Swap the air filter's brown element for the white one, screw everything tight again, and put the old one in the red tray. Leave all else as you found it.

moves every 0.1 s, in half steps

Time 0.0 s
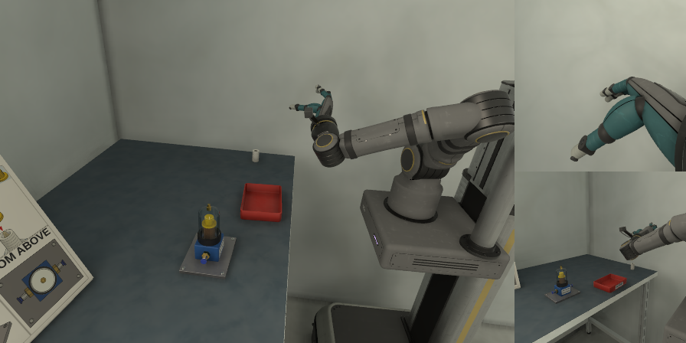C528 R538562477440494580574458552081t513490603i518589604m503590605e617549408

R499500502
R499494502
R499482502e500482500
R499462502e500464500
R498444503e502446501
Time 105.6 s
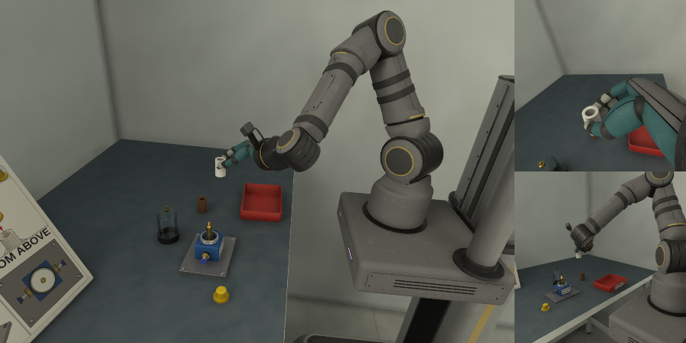C528 R486587415418557510512500599018t514523604i518554605m504553604e563519435

R476556376499474497500e406548467
R481564400498478499500e415550468
R486562423500482500500e430548470
R491550451500488500500
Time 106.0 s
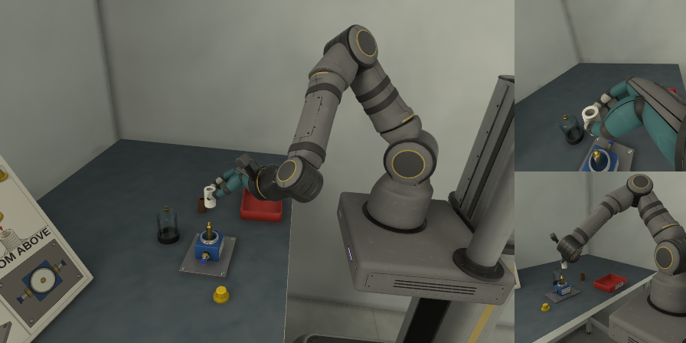C528 R483596398418557500500500600018t514523604i518554605m504553604e550526430

R495536472500492500500
R498522487
hold
hold
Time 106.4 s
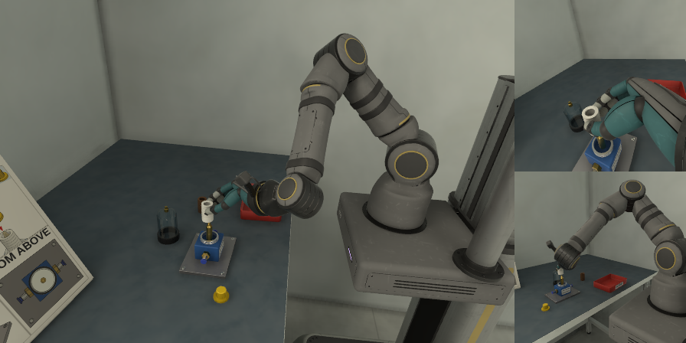C528 R483600394418557498497500600018t514523604i518554605m504553604e546529428

hold
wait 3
R500498504
hold
hold
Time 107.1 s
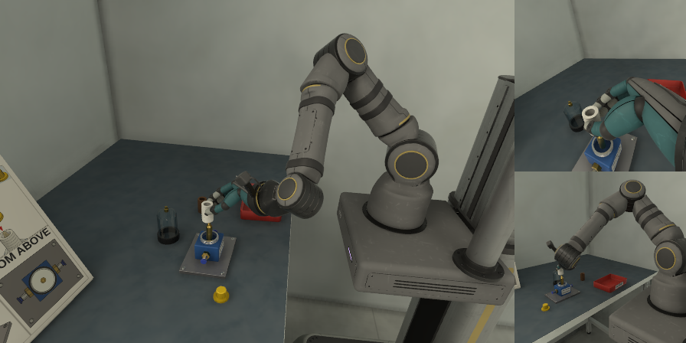C528 R483600394418557497497500600018t514523604i518554605m504553604e546529428

hold
Rt500510498m499499500
hold
hold
R502502501
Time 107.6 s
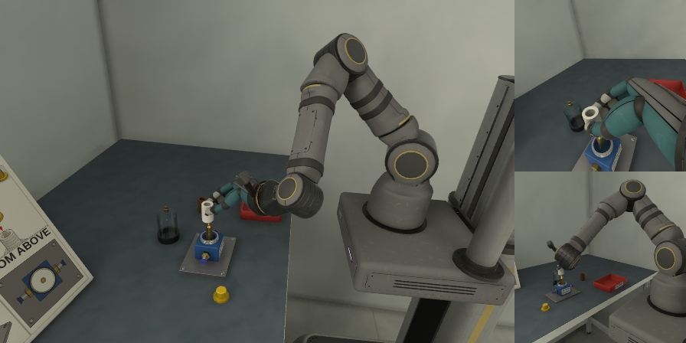C528 R483600394418557497497500600018t512523605i518554605m503553605e546529428

R503504502
R503510502
R503512502
R501514503t503510497
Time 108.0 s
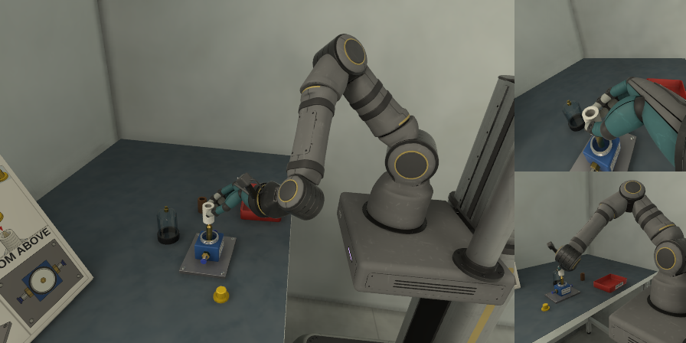C528 R483602394418557497497500600018t512523605i518554605m503553605e545530428

R501516503
R499516502
R500516500
R499516502
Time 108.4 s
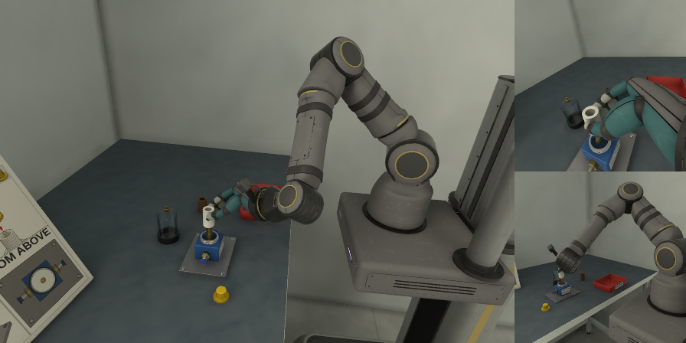C528 R483604394418557497497500600018t514523604i518554605m503553605e544531427

R499514502
R499514502
R500514500
R502516501
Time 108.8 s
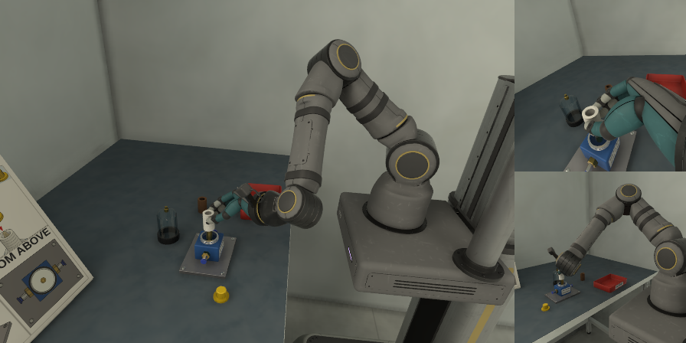C528 R483606394418557497497500600018t514523604i518554605m503553605e543532427

R501516503
R499516502
R499516502
R499516502
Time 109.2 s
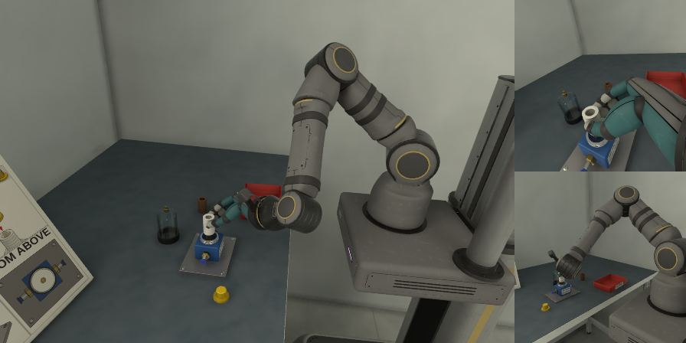C528 R483609394418557497497500600018t514523604i518554605m503553605e541534426

R499516502t501510497
R499514502
R500514500
R500514500
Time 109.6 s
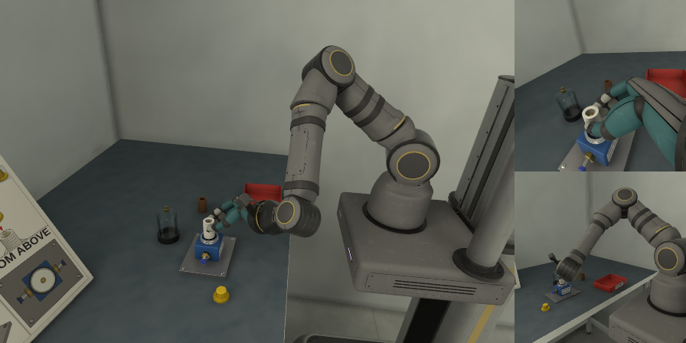C528 R483612394418557497497500600018t513523604i518554605m503553605e540535426

R500516500
R499514502
R499510502
hold
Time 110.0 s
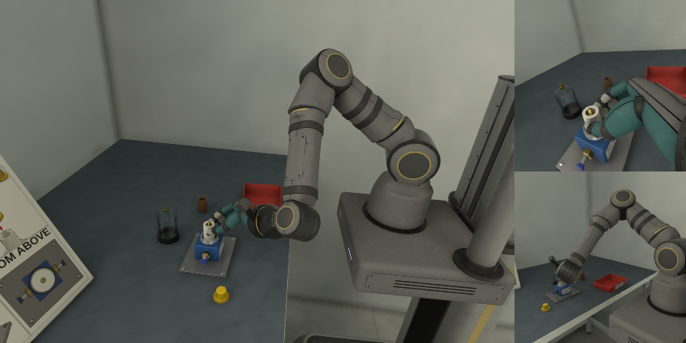C528 R483614394418557497497500600018t513523604i518554605m503553605e539537425

hold
Rt500509498
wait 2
Rt500505499i500495499
Rt500501500i500501500m500500501
Rt500499500m500501500
Rt500498500i500502500m500502500
R502494501t500498500i500502500m500503500
R505486503t500497500i500503500m500504500
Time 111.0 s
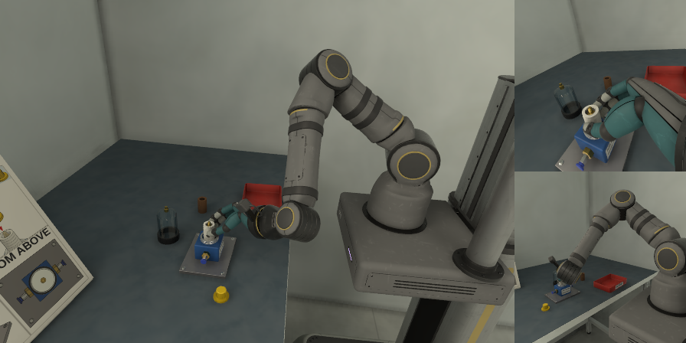C528 R483614394418557497497500600022t514521604i518557605m503555605e539537425

R511468501t500492500i500509500m500510500
R513452501501496503500t499498500i500502500m500503500e525470512
R512432495505490507500t499496500i500504500m500505500
R508414491509480512500
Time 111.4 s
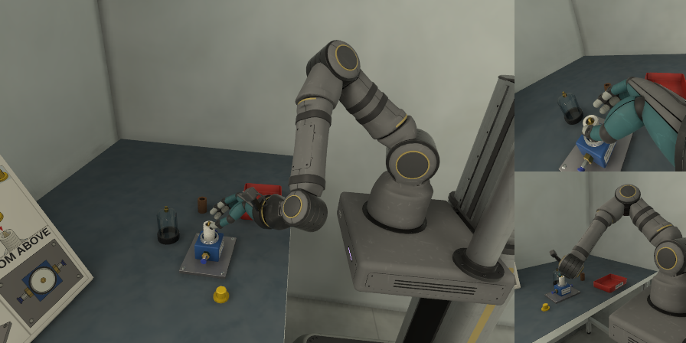C528 R485608394418557496495499600032t513517604i518561606m503561605e542533427

R496396482515466518500
R485382473522454522500m501501500
R477378464530446519500e596432501
R473380455539440517500
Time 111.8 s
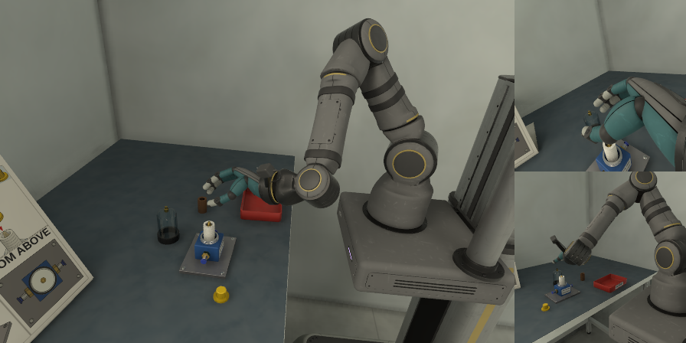C528 R483588389415549482471486595036t513515604i518563606m504563605e554522427

R483394440546436508500
R497414425554434498500
R515452412561432486500e600460462
R527488407566430477500e577474470
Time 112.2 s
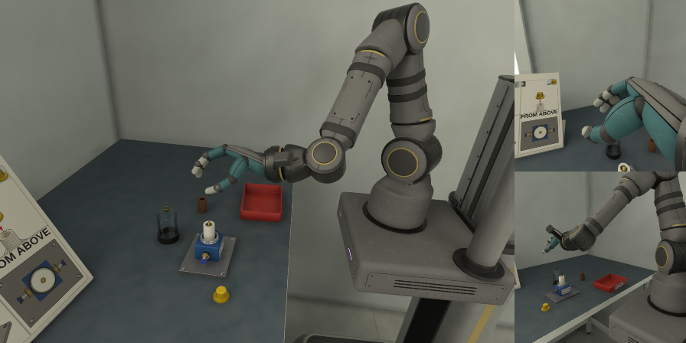C528 R483576377425557468441462571036t513515604i518563606m504563605e571513424

R532530419568430469500
R531564437569428463500
R523596460568428458500
R516618477565426454500
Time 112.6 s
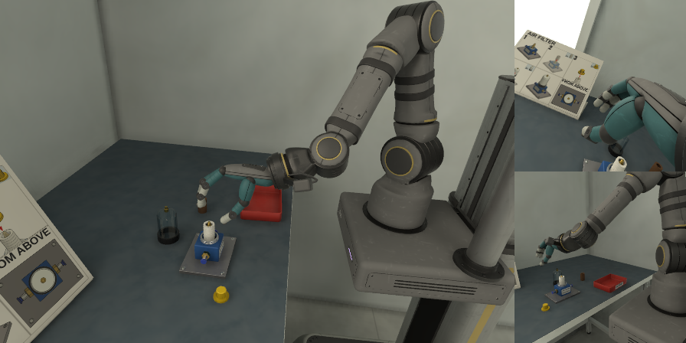C528 R488586367451582470414458527036t513515604i518563606m504563605e577512422

R508634486563424450500e420528535
R505642491560424447500e402540532
R502636492555430451500e401544517
R502620492548438456500e409546502
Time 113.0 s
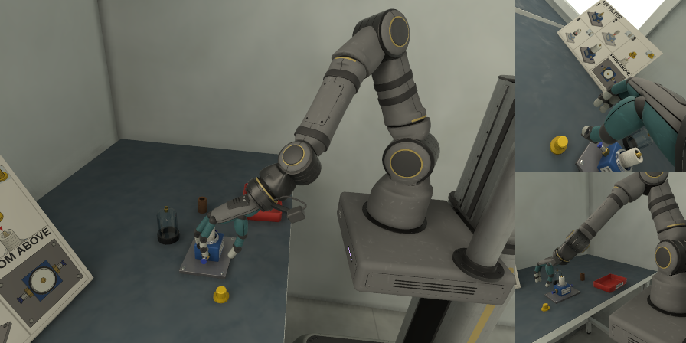C528 R490608366484598487403482481036t513515604i518563606m504563605e563517426

R502594492536450465500
R503566495526464474500
R501540498516478484500
hold
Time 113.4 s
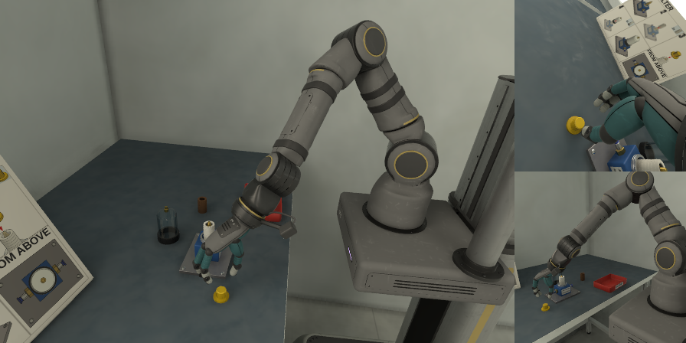C528 R491619365499600499408499462036t513515604i518563606m504563605e553522426

hold
hold
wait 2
R502504501t500502500i499498500m500498500
R503512499t500505500i499496500
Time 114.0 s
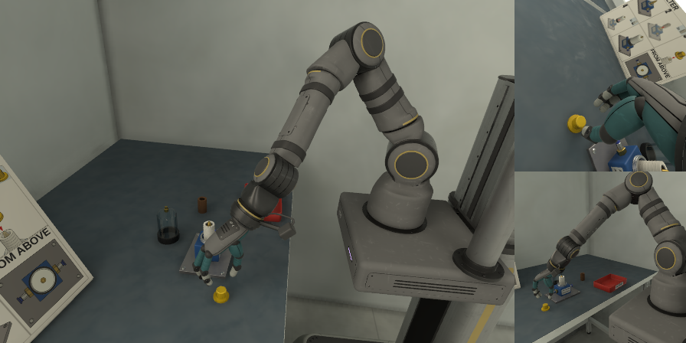C528 R491619365500600500408500461035t513515604i518563606m504563605e552523426

R503526499t500502500i500498500
R501536498500498500500t500505499i500496499m500498499
R501542498t500501500i500499500m500499500
R501542498t500501500i500497500m500498500
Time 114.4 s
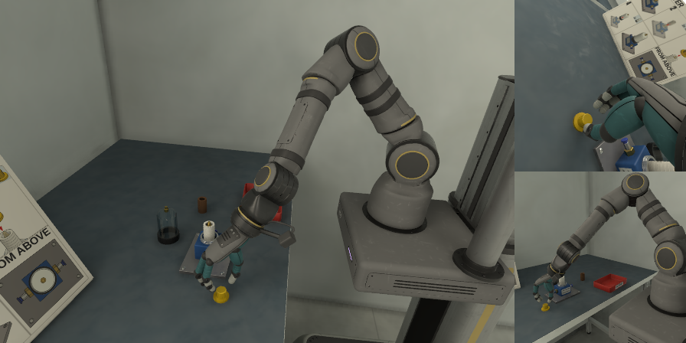C528 R491624365500600500408500460028t513520604i518559605m504561605e549525425

R502534501t500506501i500492501m500493501
R502524501t500509500i500495500m500489500
Rt500507500i500494500m500495500
Rt500504500i500495500m500494500
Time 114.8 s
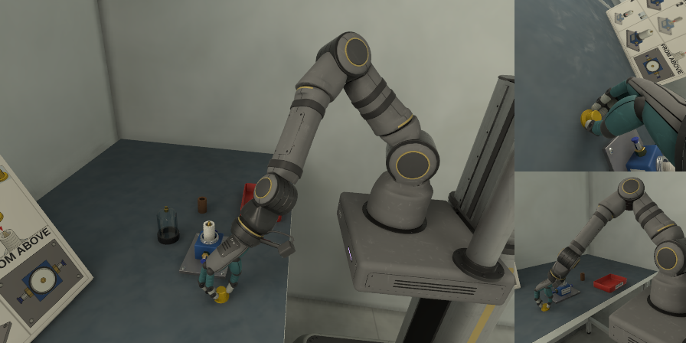C528 R491629365500600500408500460015t513526604i518553606m504553605e546528425

R499502502t500502499i500496499m500499499
Rt501510497i500492497m500496498
Rt502518493i499489495m500495497
Rt502517494i499490496
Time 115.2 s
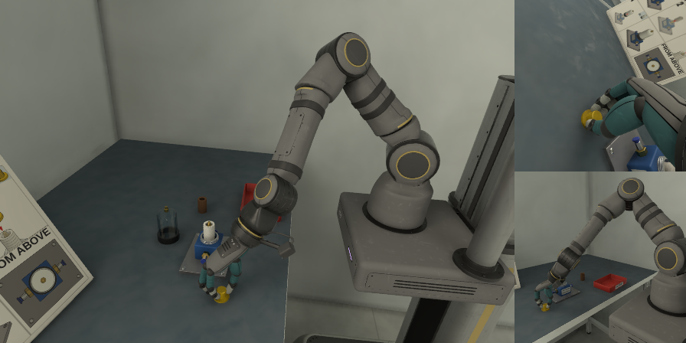C528 R491629365500600500408500460012t513527604i518550605m504552605e546528425

Rt501513496i499493498m500496499
hold
Rt501512496i500492497
Re509488480
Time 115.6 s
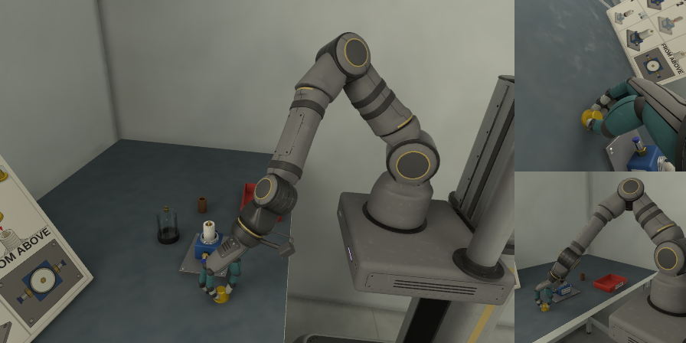C528 R491629365500600500408500460012t513527604i518551605m503552605e546528426

Re518478460
Re525472443
Re528474438
Re530478439
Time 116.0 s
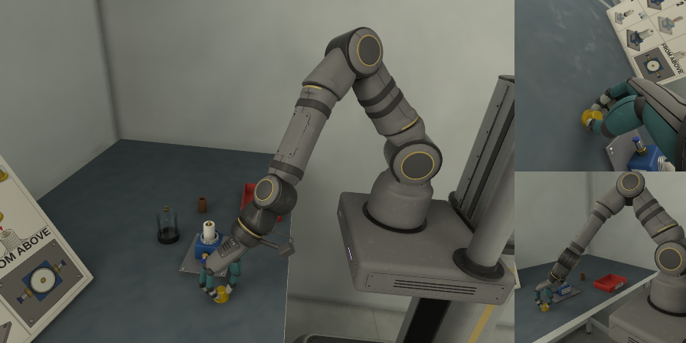C528 R491629365500600500408500460011t513527604i518550605m503552605e549525418

R500498500e528482447
R500490500t501513495i499492497e527484460
R499480502497496498500t501514495i499491497m500495498e525484475
R498466503487490495500t500512496i499493497m500496498e527482492
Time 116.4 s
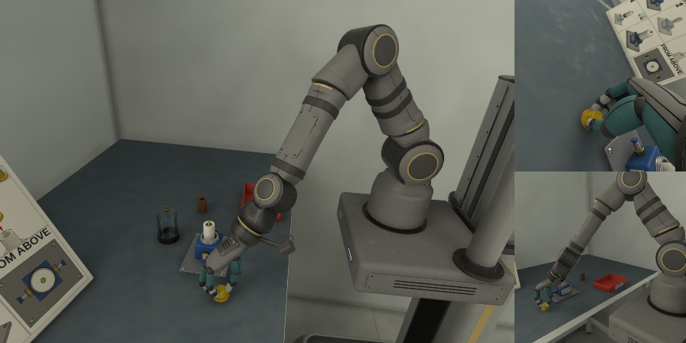C528 R491627365501600499409500459011t513527604i518551605m503552605e554522412

R497456505476478489500e524482511
R496446507464462482500e513488530
R495438509459446479500i499492497e497498542
R492426514460426482500t501514495i499490497m501494498e485508542
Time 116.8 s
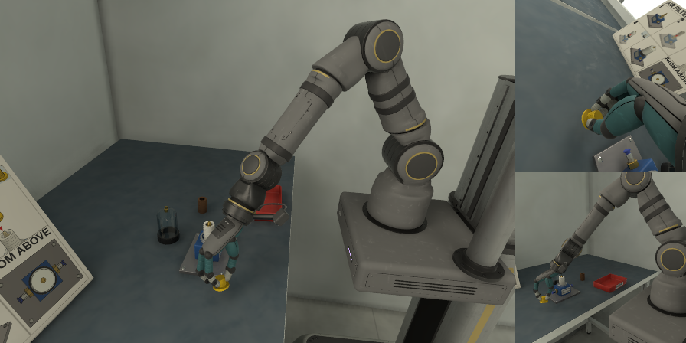C528 R491619364511598483419499441012t513527604i518551605m503552605e556520414

R492418518466410490500t502516495i499489497
R492410526480396503500t502517494i500488496m501493497
R491410536492388514500
R488420550500384521500
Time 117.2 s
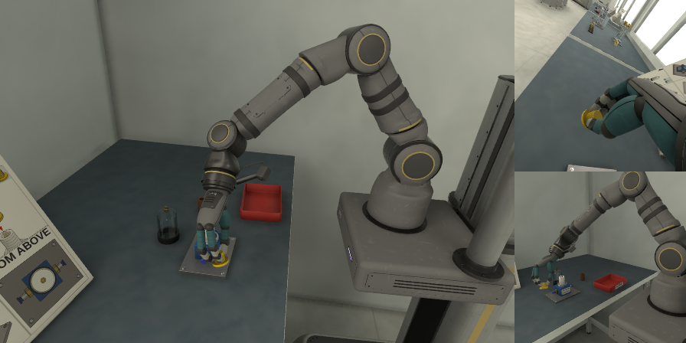C528 R490606368520596482461490408011t513528604i519550605m504552605e553522419

R483438566504382525500
R477460586505380528500
R473480597504380530500
R470496602504382530500
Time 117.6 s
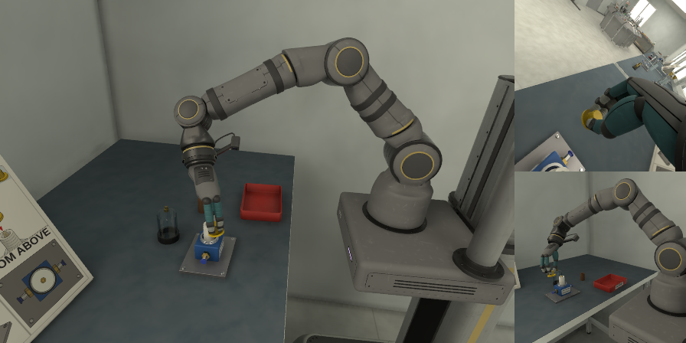C528 R486599380512599495525492404011t513528604i519550605m504552605e545529422

R472510599503388527500
R476520583502402522500
R481524565503418515500
R488524541501440510500
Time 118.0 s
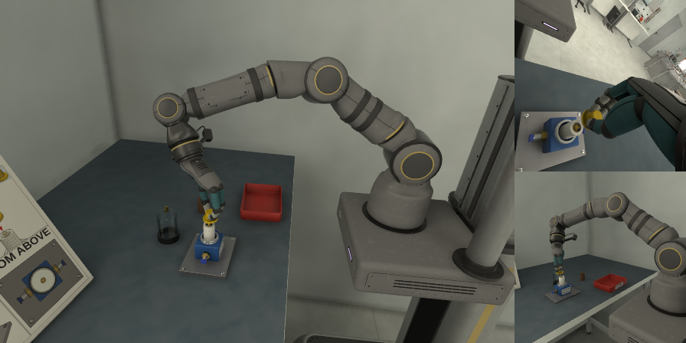C528 R482602393502600499570498429011t513527604i519550605m504552605e537539422

R492522523502460505500
Ri498490496
Rt501511496i498493497m500495498
hold
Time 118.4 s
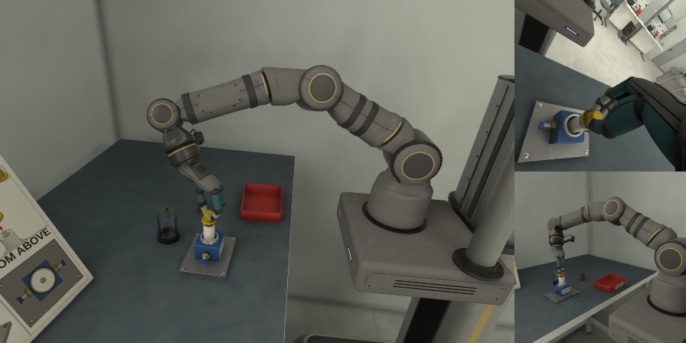C528 R482604395501600500579500438012t513527604i518550605m504552605e534543421

hold
hold
R502500501
R503502502
R503506502499500502500
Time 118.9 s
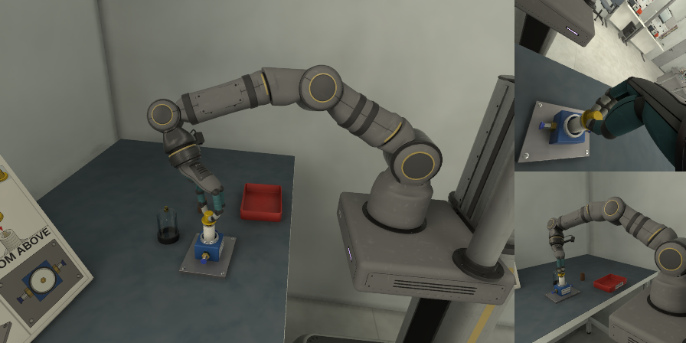C528 R482605395500600500579500438012t513527604i517551605m504552605e534543421

R502510504
R501512503
R501512503
hold
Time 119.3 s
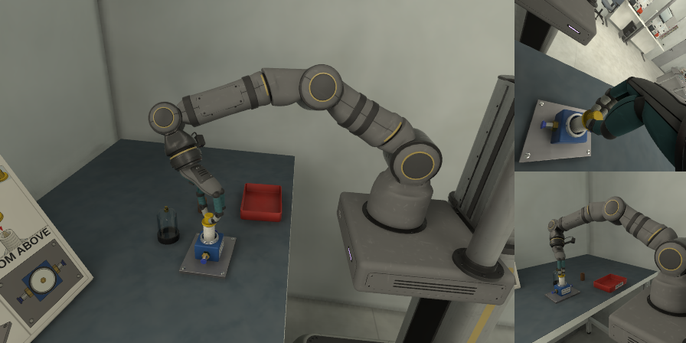C528 R482606395500600499579500438012t513527604i517550604m504551604e535542422

R500506500t501513496i500493498
R500498500t502516495i500492497
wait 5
R500502500500516500500t502518494i499490497m500494498
R500502500500536500500t502519493i499489496
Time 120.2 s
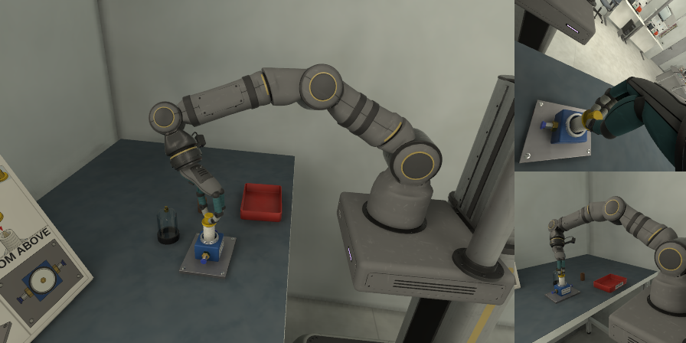C528 R482606395500600500576500436011t513527604i518550605m504551604e535542422

R500502500500572500500
R501502498500604500500
R499502497500628500500
R499502497498642499500
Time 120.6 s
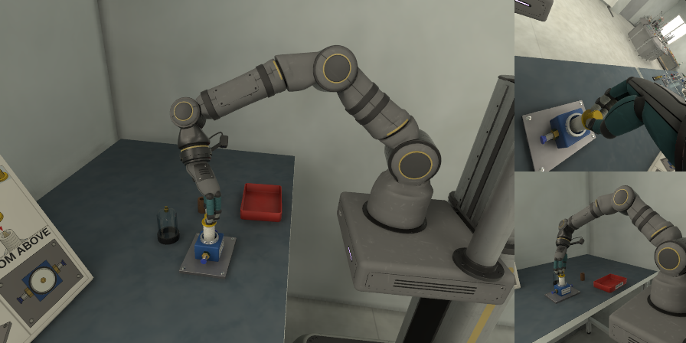C528 R482606394499600500533500406011t514527604i518550605m503551604e541533426

R499502497498646499500
R498502499498648499500
R498502499498648499500
R497502501500646500500t500520492
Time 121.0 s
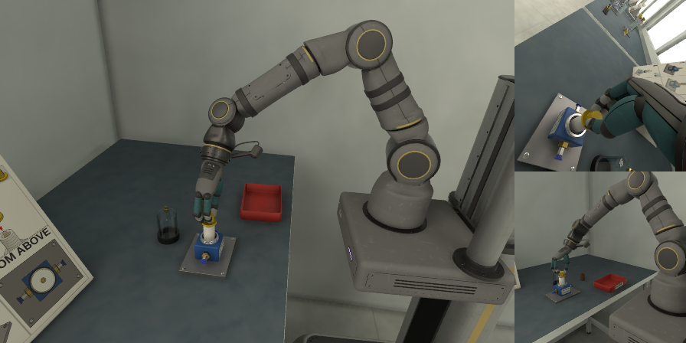C528 R482606394500600500456500410011t514527604i518550605m503550604e556521425

R497502501500636500500
R499502502500624500500
R499502502500612500500
R497502501499598502500
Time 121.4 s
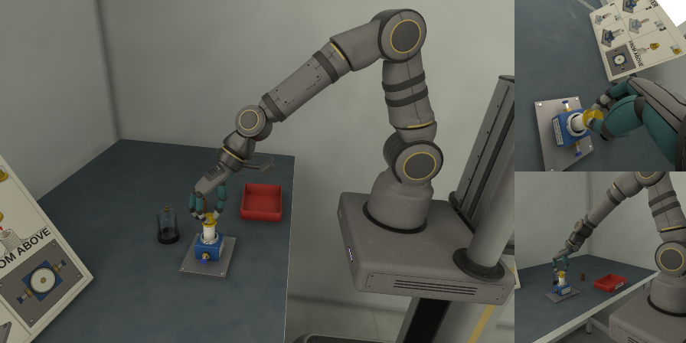C528 R482606394501600500410501457011t513528603i518551605m503552605e567515418

R497502501499586502500
R497502501499578502500t501517493i499487495m501492497
R497502501500578500500e519506417
R496502502502586501500
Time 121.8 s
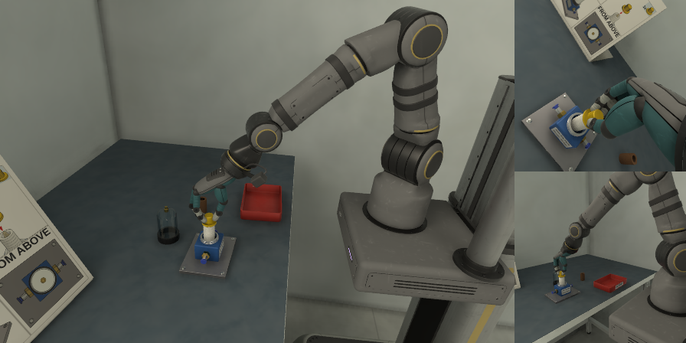C528 R482606394501600498400501499011t512528603i519550605m504553605e571514407

R496500502503594502500e512524397
R495500504503606502500
R494498506505622503500
R494498506504634500500
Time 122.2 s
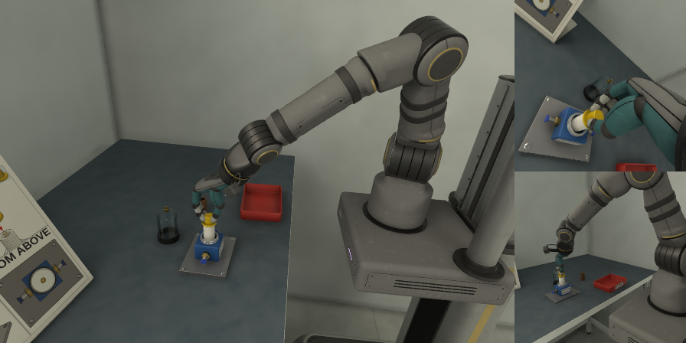C528 R481607394501600498416502554011t512528603i519549604m504552605e572518392

R497498505504642500500
R499500506504646500500t503519493i498490496
R500500504503648499500
R502500505503648499500
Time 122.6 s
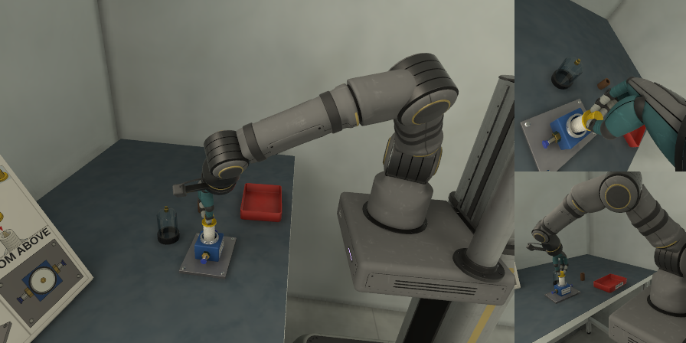C528 R481606394499600499479501598011t512527604i518549604m504551605e565531377

R502500504501646498500
R503502502502634497500t501510497i499495498m500497498
R503502502502612497500t500499500i501500500m500499500
R503500502500582496500i500501500m500501500
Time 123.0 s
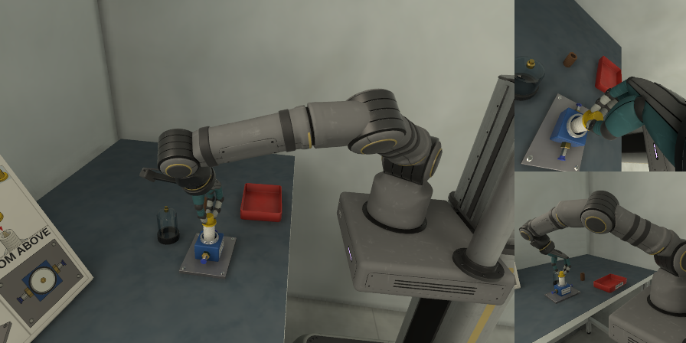C528 R481606395499600500546501589013t512525604i518549604m504552605e550544377

Rt501498500i500501500m500501500
R503500499t501498500i500502500m500502500
R503500499501508498500t501498500i500503500m500503500
Rt500495500i500507500m500505500
